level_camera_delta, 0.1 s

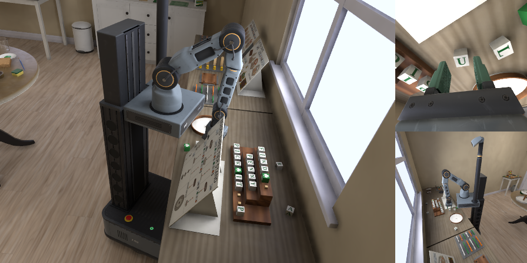R 171 900 1120, 0 100 0, -91 -1 42, 44. Base. Camera 959, 6 60 80, 100 -10 0

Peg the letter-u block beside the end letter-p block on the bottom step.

R500502500500500500500 B500500500
